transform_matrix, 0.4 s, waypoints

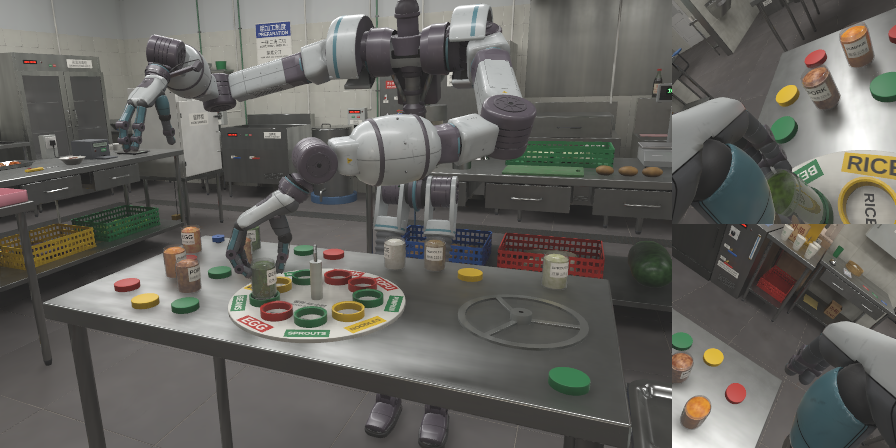R 618 -520 328, 0 0 -100, 100 0 0, 119, tips 21 -14 152, 30 130 154, 6 130 155. L 775 -123 87, 0 0 -100, -48 88 -1, 45, tips 21 -24 153, 29 -89 154, 6 -89 154. Base. Camera 1666 423 445, -89 -37 -25, -38 92 -3
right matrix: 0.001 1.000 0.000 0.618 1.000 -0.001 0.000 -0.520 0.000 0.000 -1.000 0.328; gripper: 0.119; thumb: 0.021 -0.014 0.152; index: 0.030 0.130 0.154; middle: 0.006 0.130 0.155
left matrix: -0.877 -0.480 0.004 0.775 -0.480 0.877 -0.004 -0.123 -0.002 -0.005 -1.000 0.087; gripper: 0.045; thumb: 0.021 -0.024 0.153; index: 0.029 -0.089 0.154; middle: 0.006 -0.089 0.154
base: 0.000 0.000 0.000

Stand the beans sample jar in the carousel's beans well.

right matrix: 0.000 1.000 0.000 0.618 1.000 0.000 0.000 -0.520 0.000 0.000 -1.000 0.328
left matrix: -0.877 -0.480 0.005 0.776 -0.480 0.877 -0.003 -0.122 -0.003 -0.005 -1.000 0.069; gripper: 0.030; thumb: 0.025 -0.059 0.143; index: 0.029 -0.065 0.148; middle: 0.006 -0.077 0.150
